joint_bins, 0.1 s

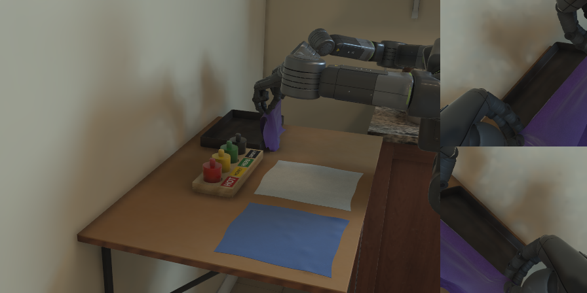R joints 75 54 -67 106 -123 69 -140, 543 -230 1027, 9 0 -100, 98 20 9, 0, tips 16 42 122, 24 56 124, 6 56 124, -10 43 56, -22 42 51. L joints 96 14 -94 94 54 -74 75, 532 -43 1027, 9 1 -100, -98 20 -9, 0, tips 17 -42 123, 24 -56 126, 5 -55 124, -10 -43 56, -22 -42 51. Torso joints 321. Base. Camera 29 1500 1531, 37 -86 -36, -92 -40 1

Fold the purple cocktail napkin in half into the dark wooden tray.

127 125 127 124 125 126 127 0 128 128 128 128 128 128 128 128 128 128 128 128 128 128 128 126 127 127 124 125 130 127 0 128 128 128 128 128 128 128 128 128 128 128 128 128 128 128 128 128 128 128
